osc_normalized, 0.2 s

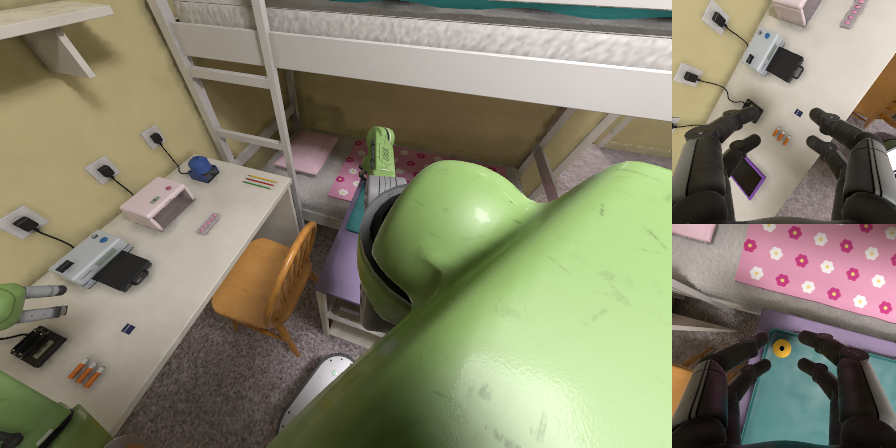R 463 -765 84, 21 -30 -93, -80 -60 1, 32, tips 18 -24 147, 18 24 147, -18 24 147, -18 -24 147. L 600 192 334, 57 0 -82, -54 -75 -38, 56, tips 18 36 146, 18 -36 146, -18 -36 146, -18 36 146. Base. Head -50 52. Camera 82 -61 743, 39 -47 -79, -77 -64 0

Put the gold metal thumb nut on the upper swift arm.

[0.006, -0.005, -0.016, 0.009, -0.001, -0.018, 0.49, 0.000, 0.000, 0.000, 0.000, 0.000, 0.000, 0.000, 0.000, 0.000, 0.000, 0.000, 0.000, 0.000, 0.000, 0.000, 0.000, 0.000, 0.000, 0.12, 0.000, 0.000, 0.000, 0.000, 0.000, 0.000, 0.000, 0.000, 0.000, 0.000, 0.000, 0.000, 0.000, 0.000, 0.000, 0.000, 0.000]
